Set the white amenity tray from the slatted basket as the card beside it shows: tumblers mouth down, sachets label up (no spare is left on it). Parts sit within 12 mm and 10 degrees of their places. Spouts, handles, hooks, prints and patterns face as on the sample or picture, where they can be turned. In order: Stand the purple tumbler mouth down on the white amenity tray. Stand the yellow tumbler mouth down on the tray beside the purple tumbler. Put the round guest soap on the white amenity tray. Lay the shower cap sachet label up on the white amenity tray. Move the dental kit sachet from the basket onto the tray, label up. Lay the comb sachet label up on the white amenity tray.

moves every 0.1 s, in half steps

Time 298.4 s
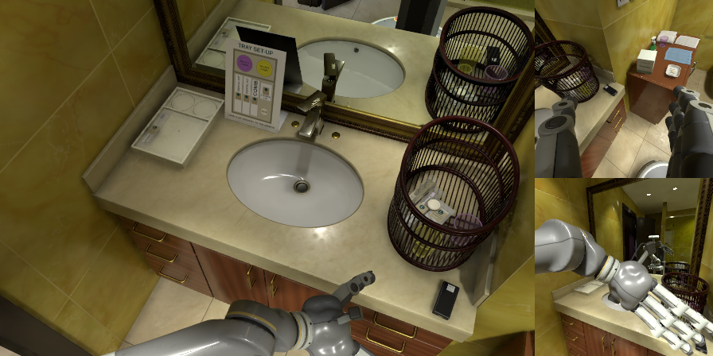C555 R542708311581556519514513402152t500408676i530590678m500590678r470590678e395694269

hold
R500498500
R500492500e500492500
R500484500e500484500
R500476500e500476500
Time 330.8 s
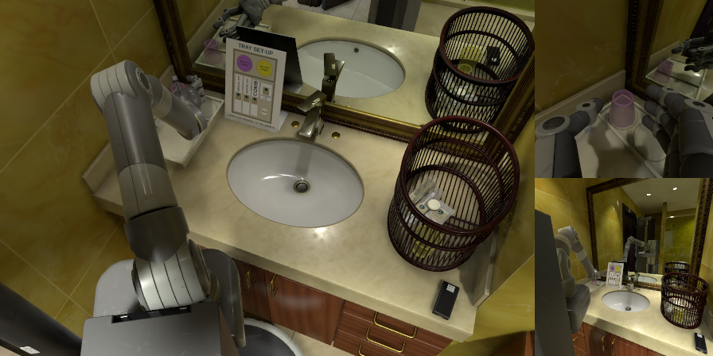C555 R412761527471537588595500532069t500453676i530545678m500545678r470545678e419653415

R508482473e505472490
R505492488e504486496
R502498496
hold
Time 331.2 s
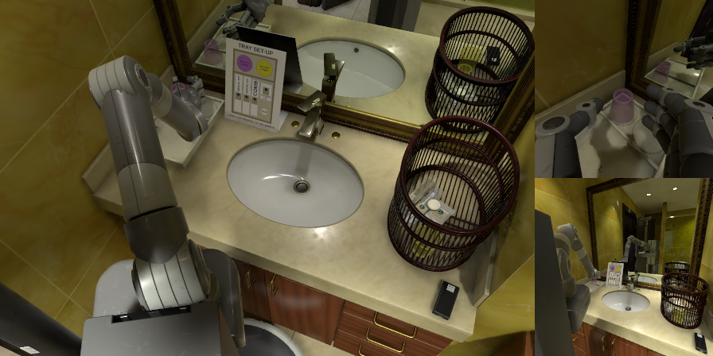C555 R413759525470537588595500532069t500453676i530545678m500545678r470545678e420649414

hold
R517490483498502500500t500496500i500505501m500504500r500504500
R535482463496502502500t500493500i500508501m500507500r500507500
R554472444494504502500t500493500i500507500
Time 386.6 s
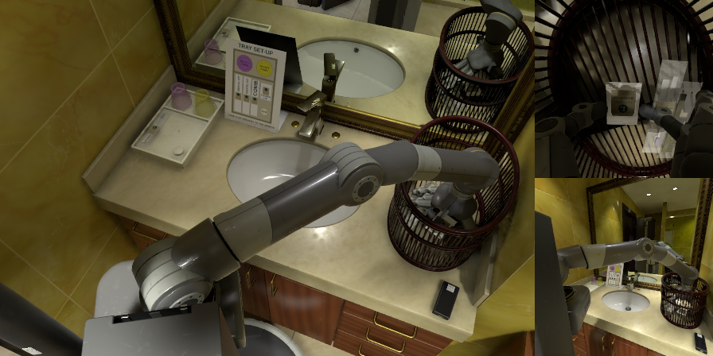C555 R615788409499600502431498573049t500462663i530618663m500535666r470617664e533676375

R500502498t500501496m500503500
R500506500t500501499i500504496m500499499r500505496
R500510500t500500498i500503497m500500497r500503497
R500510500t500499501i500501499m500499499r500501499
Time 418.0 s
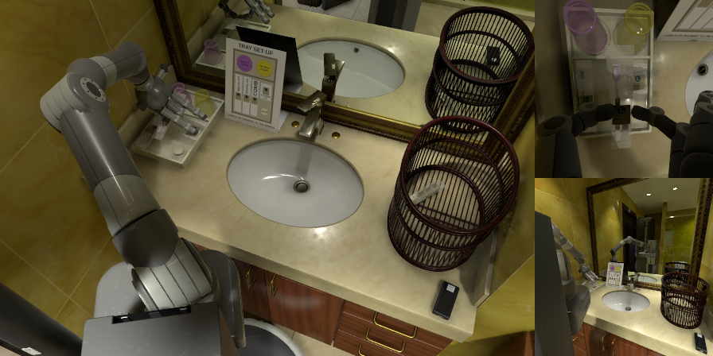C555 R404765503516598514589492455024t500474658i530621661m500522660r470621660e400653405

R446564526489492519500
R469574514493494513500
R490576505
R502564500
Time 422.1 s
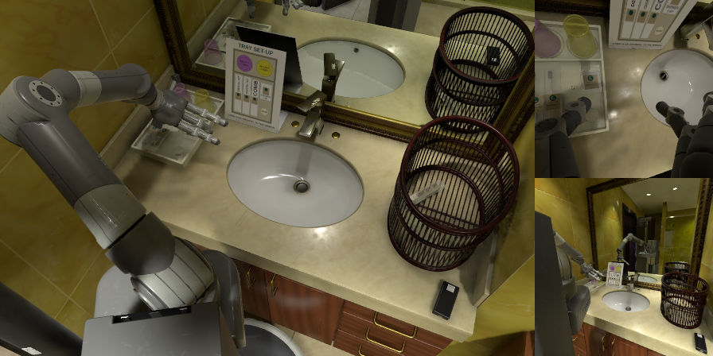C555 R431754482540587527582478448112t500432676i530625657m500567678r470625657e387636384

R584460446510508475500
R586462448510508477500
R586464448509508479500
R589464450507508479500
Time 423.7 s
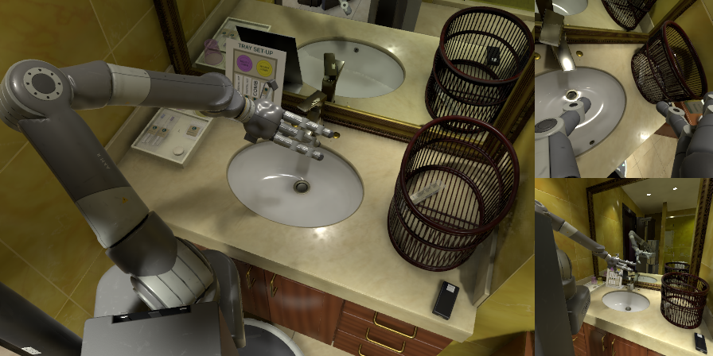C555 R510727443572569510555452432113t500431676i530625657m500567678r470625657e399625384

R602478471494510506500
R604478472495510510500
R604480472495508514500e615454514
R606480474497508516500e619460510
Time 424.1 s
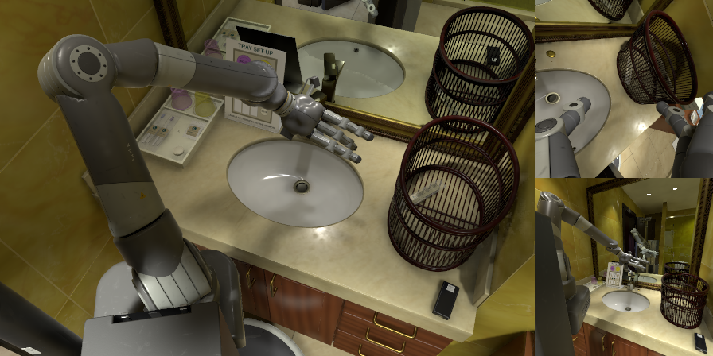C555 R536722436566575500554453430113t500431676i530625657m500567678r470625657e420617390

R607480476499508518500e611478512
R607482478500508522500e607492514
R603486483500508524500e605502517
R599488485502506526500e603510517
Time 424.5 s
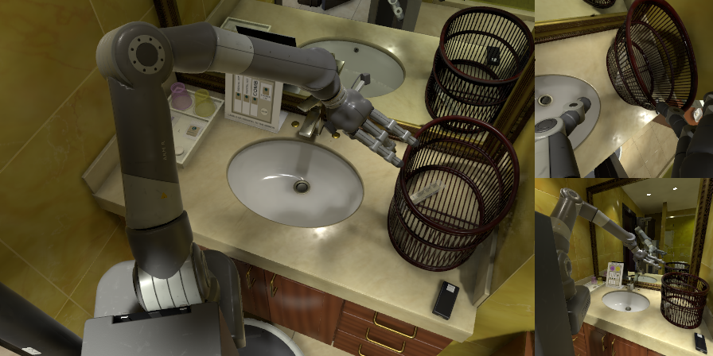C555 R559718431553585495556461427113t500431676i530625657m500567678r470625657e444615393

R597488485504504528500e604522521
R599488485504504530500e608536524
R597492487504506530500e610550526
R591494487504506528500e612556518
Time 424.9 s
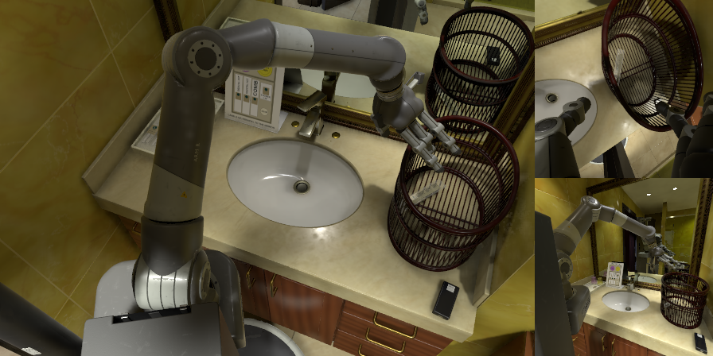C555 R580716428533594496560475424113t500431676i530625657m500567678r470625657e468623399

R585494490504504526500e616556502
R579498488504504524500
R573508489502504522500
R570514491503504520500
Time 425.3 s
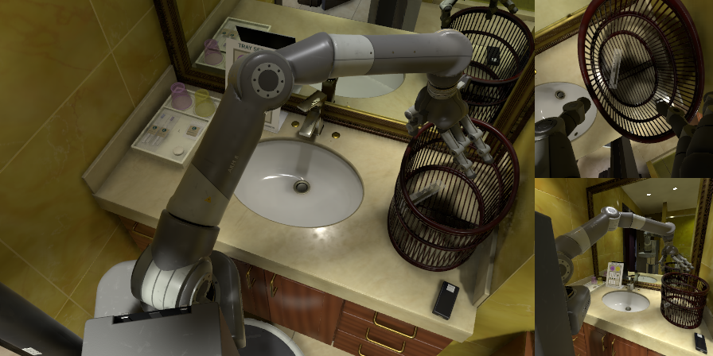C555 R597716426514599496560488421113t500431676i530625657m500567678r470625657e494636397

R566538493503504518500
R560568492503502516500
R542594495503502512500
R518604501
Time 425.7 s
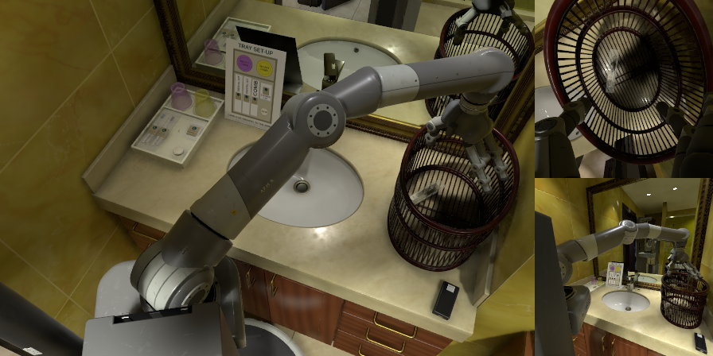C555 R609730424502600497560497420113t500431676i530625657m500567678r470625657e516655391

R502608506
R498606506
R500608506
R500606506
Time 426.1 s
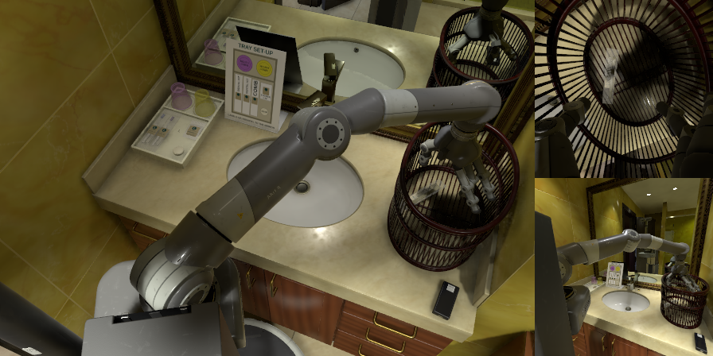C555 R610754425501600498559497420113t500431676i530625657m500567678r470625657e518666392

R500598506
R501592508
R502576506
R502554504
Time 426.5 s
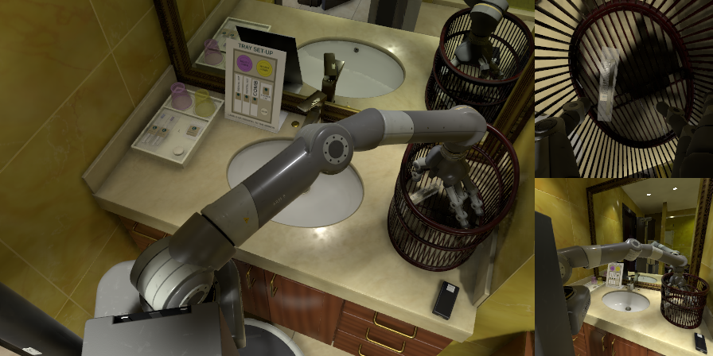C555 R610774426501600497559497420113t500431676i530625657m500567678r470625657e521678392

R500526504
R500508502
R500500500
hold
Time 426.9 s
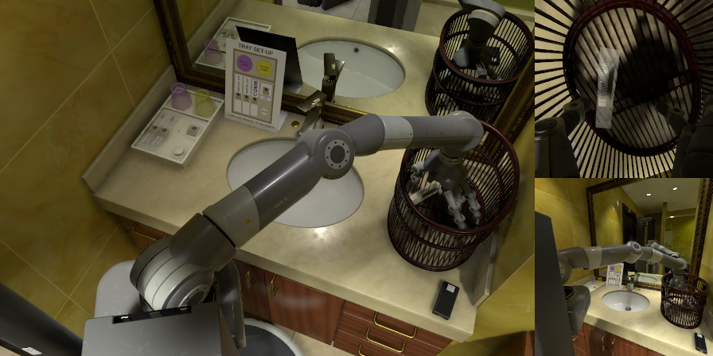C555 R610777427502600498559497419113t500431676i530625657m500567678r470625657e521680392

Rt500504500m500498500
Rt500506500m500490500
hold
R500500500t500503500m500496500
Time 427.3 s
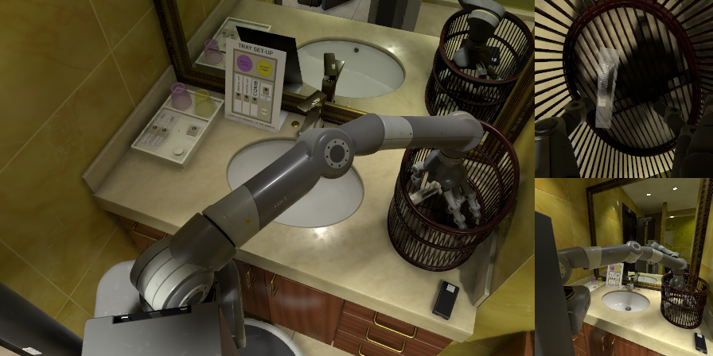C555 R610777427502600498559497420101t500435676i530625657m500560678r470625657e521680392

Rm500497500
Rt500502500
Rt500503500
Rt500502500m500500499
Rt500503500i500498502m500494500r500498501
Rt500501500i500500501m500499500r500499500
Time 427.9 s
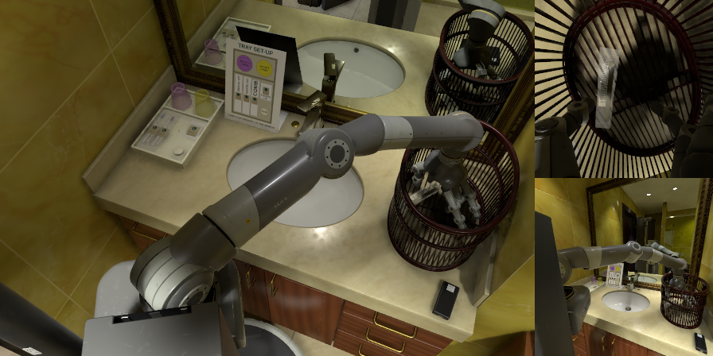C555 R610777427502600498559497420095t500438676i530624657m500556678r470624657e521680392

Rt500503500m500496500
Rm500503500r500502499
hold
Ri500501499m500503500
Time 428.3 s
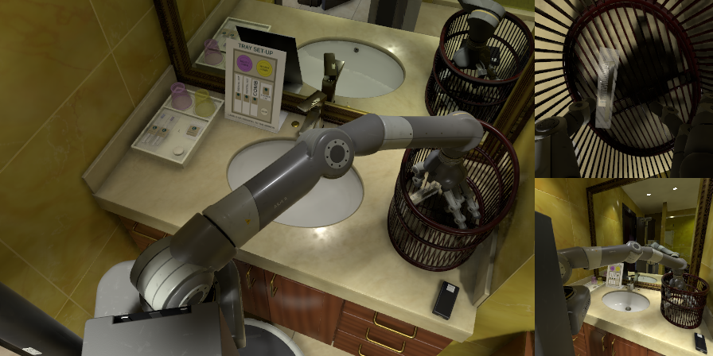C555 R610777427502600498559497420092t500440676i530623658m500556678r470626656e521680392

hold
hold
R498506502500504500500i500502498
R494514504500510502500
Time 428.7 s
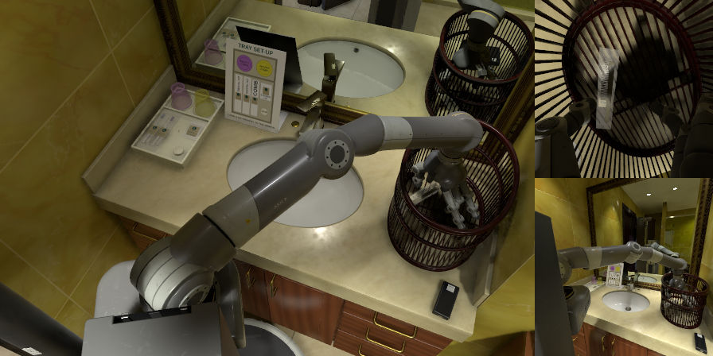C555 R610778427502600498557497418093t500441676i530623659m500557678r470625657e521680392

R492522507500512502500
R494526506500512500500
R496526506500508498500
R498524504500504500500
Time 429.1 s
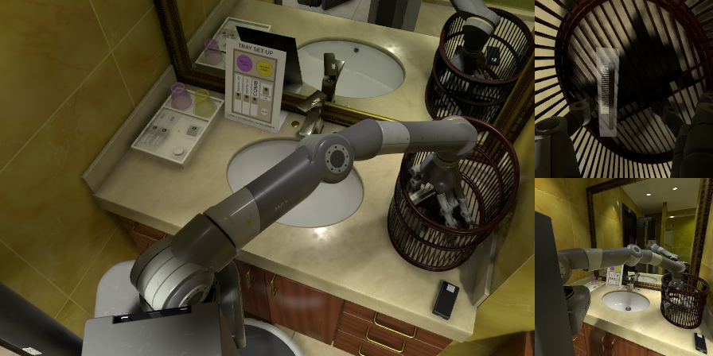C555 R609784428501600497551497414093t500441676i530623659m500557678r470625657e522685392

R498514500
hold
hold
Rt500502500i500502498m500497500
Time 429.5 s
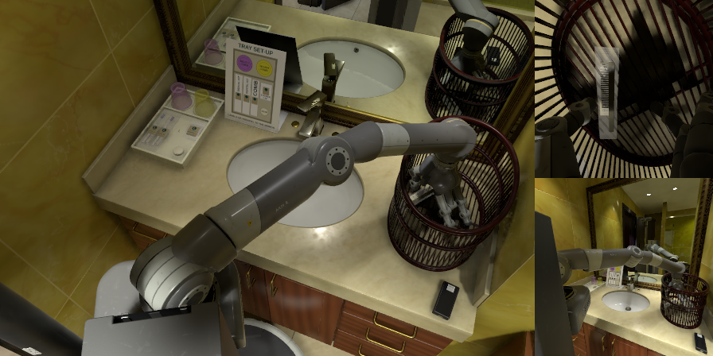C555 R609785428501600498551497414093t500441676i530623659m500557678r470625657e522686392

Rt500505500m500495500
R500500500m500495500
Rm500495500
Rt500505500m500495500
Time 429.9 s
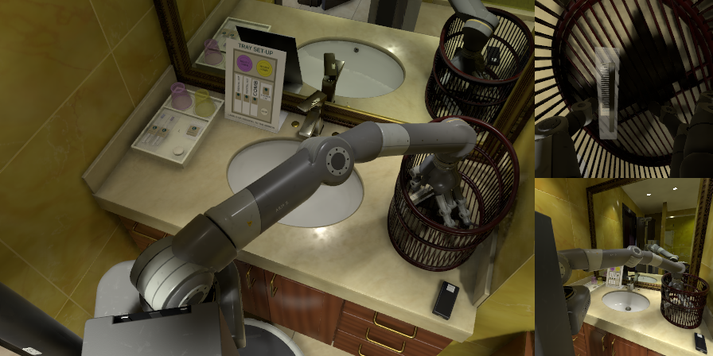C555 R609785428501600498551497414083t500445676i530622660m500551678r470625657e522686392

hold
Rt500501500m500498500
Rt500505500i500501499m500492499r500498501
Rt500501500i500503497m500498500r500499500
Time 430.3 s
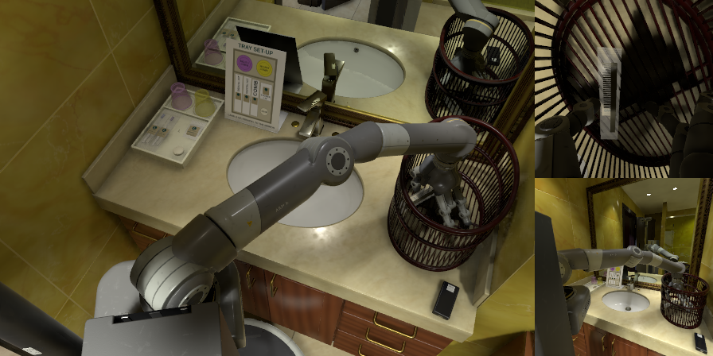C555 R609785428501600498551497414073t500449676i530621660m500545678r470622659e522686392

Rt500506500i500502498m500493500r500499501
Rt500505496i500504496m500498495r500504496
R500500500t500505495
R500502500t500502501i500504497m500499499r500503497
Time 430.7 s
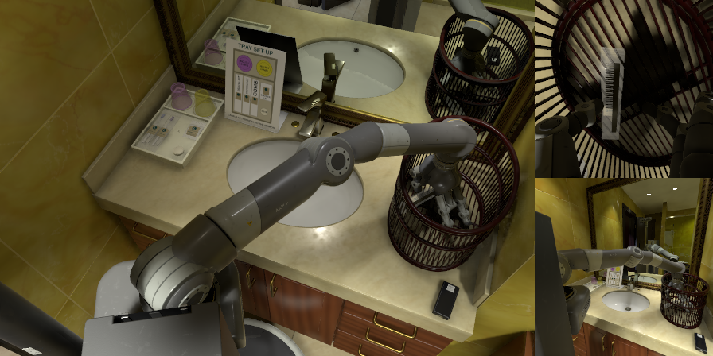C555 R609785428501600498551497414064t500454672i530621660m500542673r470621661e522686392

R500504500t500501498m500501498r500504496
R500506500t500503497m500500499r500504496
R500506500t500504498i500500499m500495498r500503497
R500508500t500507498i500494505m500490498r500499501
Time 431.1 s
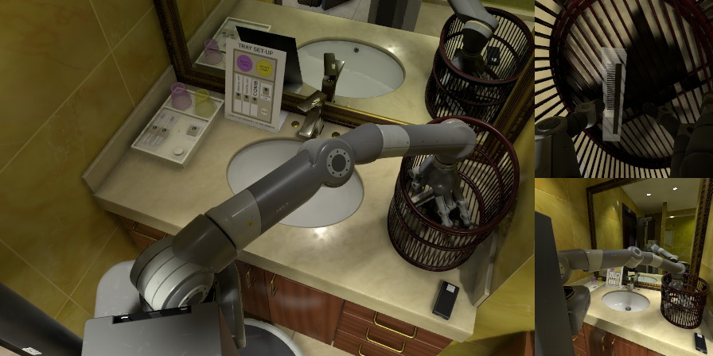C555 R609786428501600498551498414060t500456671i530623658m500540672r470619662e522687392

R500510500t500508498i500492506m500487497r500496504
R500514498t500508498i500492506r500493505
R502516496t500506498i500492506m500494497r500492506
R502518494t500506498i500492505m500496497r500492505
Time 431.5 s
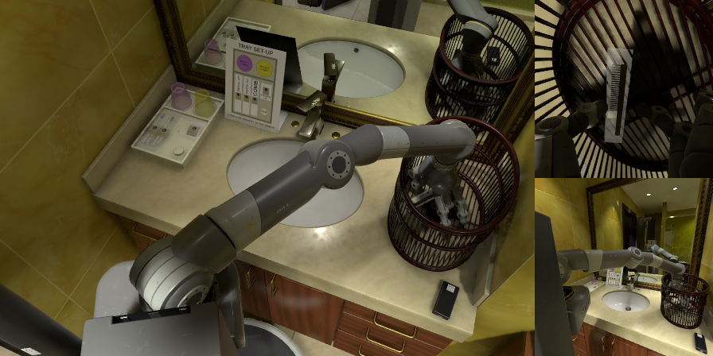C555 R609787429501600499551499414042t500462668i530613666m500528669r470612667e523688391

Rt500505498i500492505m500497497r500492505
Rt500504498i500492505
Rt500503498i500492505m500499498r500494504
Rt500502498i500492505m500499497r500494503
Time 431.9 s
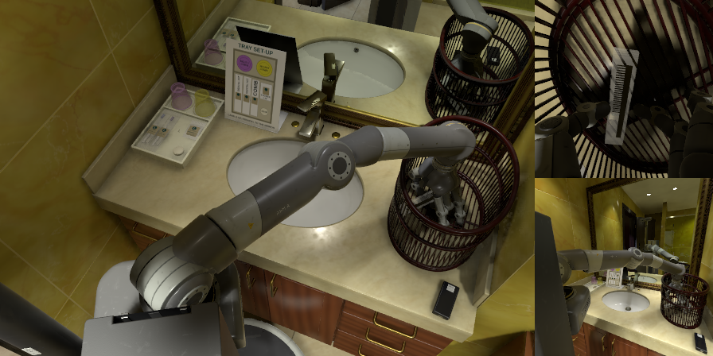C555 R609788429501600499551498414035t500467664i530604672m500525666r470604672e523689391

Rt500495500i500517489m500505494r500515489
Rt500497493i500517489m500508495r500520486
Rt500497494i500520485r500520485
Rr500511491
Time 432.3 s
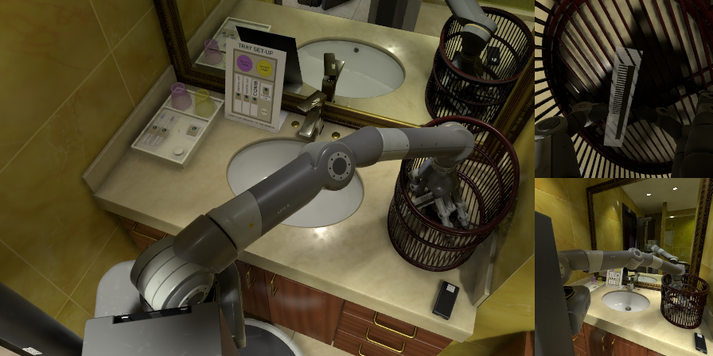C555 R609789428501600497551497414044t500465658i530622659m500532660r470623659e523689391

R500502500t500500499i500505495r500504496
R500506500i500501499m500497500r500501499
Rt500509500m500495500
R500502500t500510500m500495500
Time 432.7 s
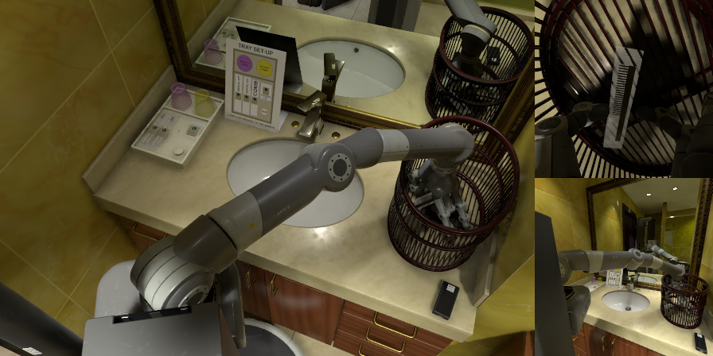C555 R609790428501600498551497414038t500468658i530625657m500529660r470625656e523690391

Rt500506500m500495500
Rt500503500m500495500
Rt500502500m500495500
Rm500497500
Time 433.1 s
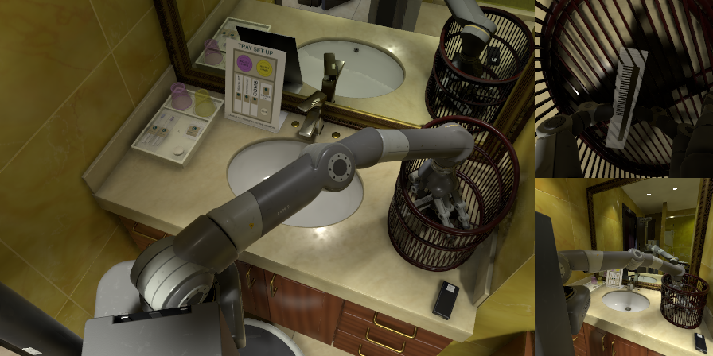C555 R609790428501600498551497414027t500473658i530625657m500524660r470625656e523690391

Rt500499499m500498499r500499501
Rt500501499i500495504m500496498r500494505
Ri500493506r500493506
Ri500493506r500493506
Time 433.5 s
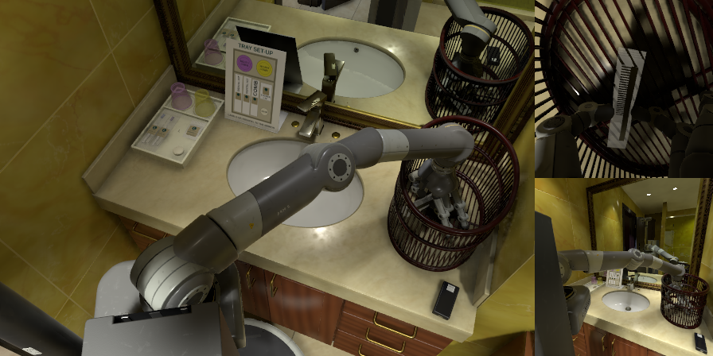C555 R609790428501600498551497414024t500473657i530620661m500520659r470620661e523690391

R500496500t500502500i500492506m500498500r500492506
R500490500i500493505m500498500r500493505
R500480500
R500472500i500497502r500497502
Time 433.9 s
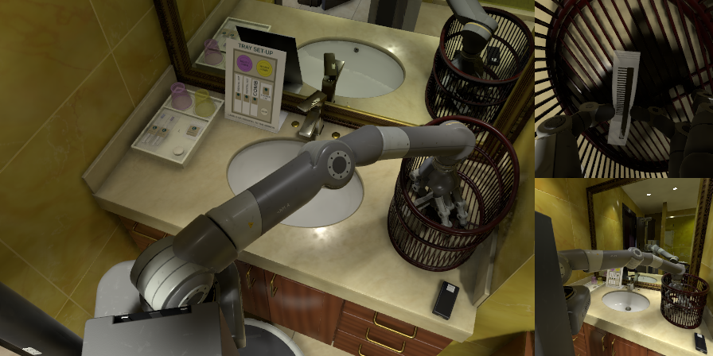C555 R609787428501600498551497414022t500474658i530612666m500519659r470612666e523688391

R498468500i500499500r500499500
R498470500i500502498m500500501r500502498
R498482500i500505497r500505497
Ri500506496r500506496
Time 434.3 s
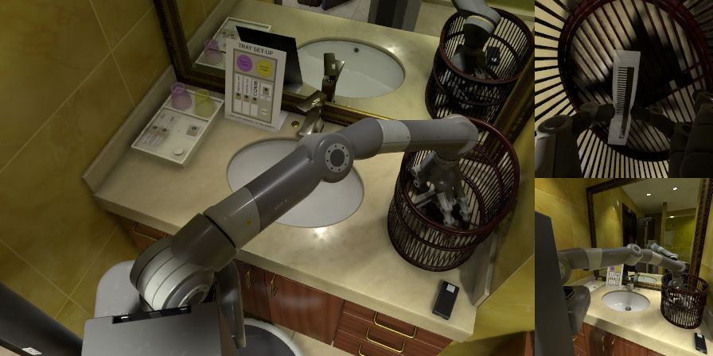C555 R609782428501600498551497414022t500475658i530616664m500520660r470616664e521684392

Ri500505497m500499500r500505497
Ri500503497r500503497
Ri500502498r500503498
Ri500502498r500503498
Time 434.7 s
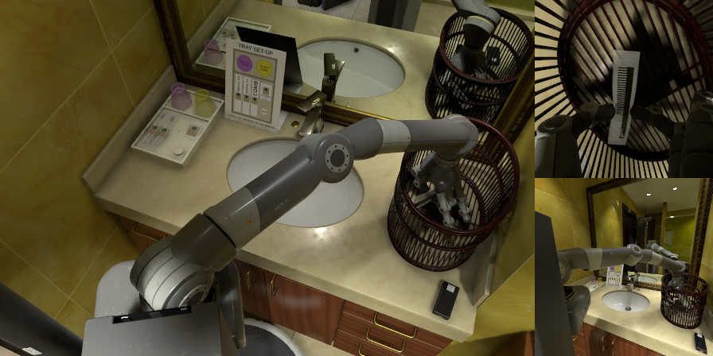C555 R609782428501600498551497414022t500475658i530616664m500520660r470618663e522684392

Ri500506495
hold
Rr500501499
hold
R500498500
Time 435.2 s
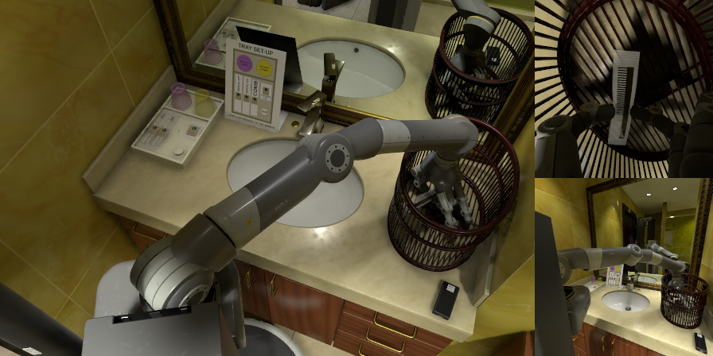C555 R609782428501600498551497414022t500475658i530622660m500520660r470622659e522684392

R502480498
R502456496
R502428494
R501406492
